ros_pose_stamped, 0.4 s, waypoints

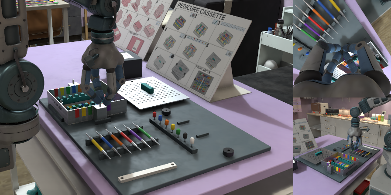R 411 -68 106, 0 1 -100, -1 100 1, 16, tips 0 -18 156, 16 0 156, 0 17 156, -16 0 156. Base. Camera -19 -1006 544, 48 79 -39, 86 -51 2
pose: {position: {x: 0.4111, y: -0.0675, z: 0.1063}, orientation: {x: 0.004, y: -1.000, z: -0.004, w: 0.002}}
gripper: {position: 0.0160}
thumb: {thumb_x: 0.0000, thumb_y: -0.0180, thumb_z: 0.1563}
index: {index_x: 0.0163, index_y: 0.0000, index_z: 0.1561}
middle: {middle_x: 0.0000, middle_y: 0.0170, middle_z: 0.1560}
ring: {ring_x: -0.0162, ring_y: 0.0000, ring_z: 0.1561}
base: {forward: 0.0000, left: 0.0000, turn_left: 0.000}

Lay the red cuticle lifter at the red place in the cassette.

pose: {position: {x: 0.4203, y: -0.1335, z: 0.0982}, orientation: {x: 0.237, y: -0.972, z: 0.001, w: 0.001}}
gripper: {position: 0.0196}
thumb: {thumb_x: 0.0000, thumb_y: -0.0190, thumb_z: 0.1569}
index: {index_x: 0.0193, index_y: 0.0000, index_z: 0.1571}
middle: {middle_x: 0.0000, middle_y: 0.0195, middle_z: 0.1570}
ring: {ring_x: -0.0190, ring_y: 0.0000, ring_z: 0.1574}
base: {forward: 0.0001, left: 0.0000, turn_left: 0.000}
